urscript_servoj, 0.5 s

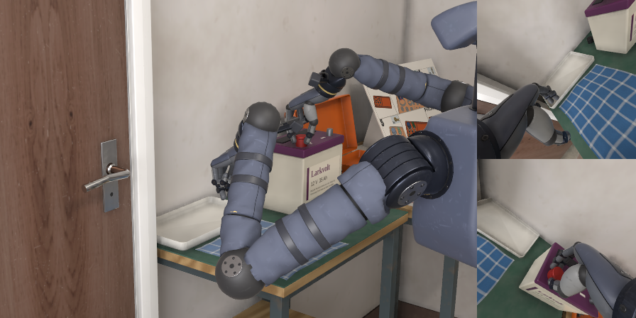R joints 92 18 -72 89 62 -84 50, 595 13 199, 1 0 -100, 95 32 1, 19, tips 14 29 124, 23 60 125, 6 66 125, -10 43 56, -22 41 51. L joints 32 45 -2 133 50 -113 32, 449 301 138, 0 0 -100, -100 0 0, 70, tips 15 -5 124, 23 -90 126, 6 -90 125, -10 -40 66, -22 -39 59. Torso joints 580. Base. Camera -884 1220 687, 79 -55 -27, -57 -82 0
servoj([1.5980, 0.3139, -1.2618, 1.5575, 1.0872, -1.4696, 0.8647]) # right
rq_move(205) # right
set_thumb([0.014, 0.029, 0.124]) # right
set_index([0.023, 0.060, 0.125]) # right
set_middle([0.006, 0.066, 0.125]) # right
set_ring([-0.010, 0.043, 0.056]) # right
set_little([-0.022, 0.041, 0.051]) # right
servoj([0.5528, 0.7860, -0.0279, 2.3126, 0.8681, -1.9747, 0.5655]) # left
rq_move(69) # left
set_thumb([0.015, -0.005, 0.124]) # left
set_index([0.023, -0.090, 0.126]) # left
set_middle([0.006, -0.090, 0.125]) # left
set_ring([-0.010, -0.040, 0.066]) # left
set_little([-0.022, -0.039, 0.059]) # left
set_torso([0.580])
set_base([0.000, 0.000, 0.0000])

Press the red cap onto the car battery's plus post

servoj([1.5945, 0.3130, -1.2585, 1.5567, 1.0851, -1.4710, 0.8634]) # right
rq_move(247) # right
set_thumb([0.017, 0.052, 0.116]) # right
set_index([0.022, 0.050, 0.121]) # right
set_middle([0.006, 0.053, 0.121]) # right
set_ring([-0.011, 0.043, 0.056]) # right
set_little([-0.021, 0.041, 0.051]) # right
servoj([0.5544, 0.7861, -0.0278, 2.3116, 0.8691, -1.9754, 0.5653]) # left
rq_move(68) # left
set_thumb([0.015, -0.004, 0.124]) # left
set_ring([-0.010, -0.040, 0.067]) # left
set_little([-0.021, -0.039, 0.059]) # left
set_base([0.000, 0.000, 0.0003])
